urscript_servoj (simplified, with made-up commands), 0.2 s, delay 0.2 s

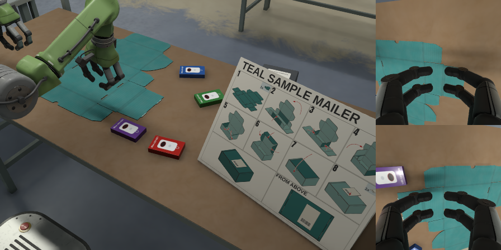R joints 3 -34 85 61 138 144 35, 438 -156 894, 0 24 -97, 0 97 24, 19, tips 18 -18 131, 18 18 130, -18 18 130, -18 -18 130. L joints 12 -30 82 60 79 -152 -33, 439 214 894, 0 -24 -97, 0 97 -24, 20, tips 18 18 131, 18 -18 131, -18 -18 131, -18 18 131. Torso joints 694. Base. Camera -156 -832 1494, 63 39 -67, 53 -85 0
right: servoj([0.0524, -0.5953, 1.4752, 1.0624, 2.4017, 2.5196, 0.6163])
right: rq_move(216)
right: set_thumb([0.018, -0.018, 0.131])
right: set_index([0.018, 0.018, 0.130])
right: set_middle([-0.018, 0.018, 0.130])
right: set_ring([-0.018, -0.018, 0.130])
left: servoj([0.2139, -0.5231, 1.4238, 1.0546, 1.3755, -2.6558, -0.5739])
left: rq_move(214)
left: set_thumb([0.018, 0.018, 0.131])
left: set_index([0.018, -0.018, 0.131])
left: set_middle([-0.018, -0.018, 0.131])
left: set_ring([-0.018, 0.018, 0.131])
set_torso([0.694])
set_base([0.000, 0.000, 0.0000])

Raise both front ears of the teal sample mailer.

right: servoj([0.0981, -0.6257, 1.2897, 1.1225, 2.5689, 2.2661, 0.7214])
right: set_thumb([0.018, -0.018, 0.130])
left: servoj([0.1666, -0.5307, 1.1950, 1.1547, 1.1393, -2.3647, -0.7977])
left: set_thumb([0.018, 0.018, 0.130])
set_torso([0.691])
